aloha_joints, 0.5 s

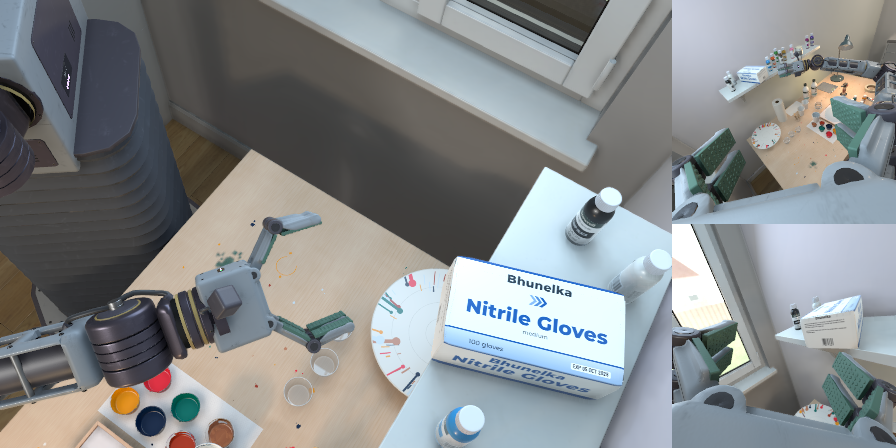R joints 95 118 -76 120 -43 20 -5, 511 -531 618, 96 27 2, 24 -80 -55, 112. L joints 97 32 -26 112 -73 86 23, 344 22 803, 24 -87 -44, -96 -29 4, 112. Torso joints 399. Camera 453 -804 1264, 9 45 -89, 99 -11 5
[1.691, 0.562, -0.456, 1.961, -1.266, 1.497, 0.396, 1.00, 1.651, 2.059, -1.325, 2.102, -0.745, 0.347, -0.079, 1.00, 0.399]

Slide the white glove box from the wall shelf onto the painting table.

[1.691, 0.562, -0.456, 1.961, -1.265, 1.497, 0.396, 1.00, 1.481, 2.054, -1.319, 2.186, -0.631, -0.097, 0.071, 1.00, 0.400]
